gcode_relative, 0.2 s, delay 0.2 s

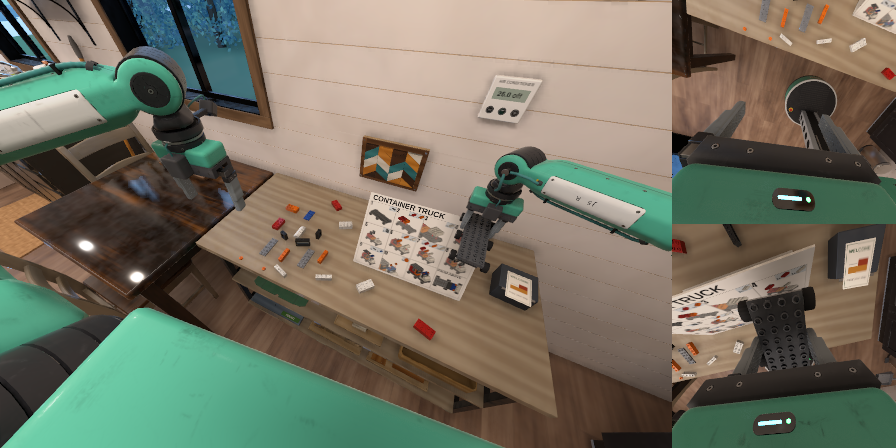R 669 -230 317, 0 -1 -100, -23 -97 1, 63. L 391 372 500, 0 0 -100, 0 -100 0, 110. Base. Head 18 47. Camera 131 24 800, 65 21 -73, 31 -95 0

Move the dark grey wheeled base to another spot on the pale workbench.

T1 G91 G1 X0.2 Y0.7 Z0.0 A0.0 B0.0 C0.0 S50.0
T2 G91 G1 X0.2 Y0.8 Z-0.3
M100 (base) 30.8 30.6 6.8
